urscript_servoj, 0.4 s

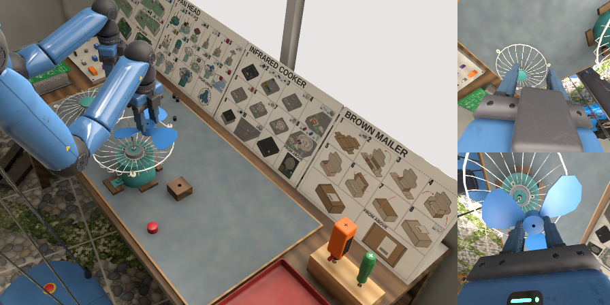R joints -25 14 98 0 -112 103, 473 -30 229, 0 0 -100, 98 22 0, 39. L joints 5 16 93 0 -109 -49, 522 256 212, -1 0 -100, -69 -73 1, 58. Torso joints 824. Base. Camera -18 -973 1131, 46 55 -70, 78 -62 3
servoj([-0.4410, 0.2490, 1.7144, -0.0003, -1.9580, 1.7945]) # right
rq_move(148) # right
servoj([0.0910, 0.2725, 1.6270, 0.0014, -1.9073, -0.8485]) # left
rq_move(98) # left
set_torso([0.824])
set_base([0.000, 0.000, 0.0000])

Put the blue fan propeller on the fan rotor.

servoj([-0.4909, 0.1765, 1.7728, -0.0004, -1.9445, 1.7444]) # right
rq_move(175) # right
servoj([0.0907, 0.2730, 1.6259, 0.0011, -1.9065, -0.8483]) # left
set_base([0.000, 0.000, -0.0001])
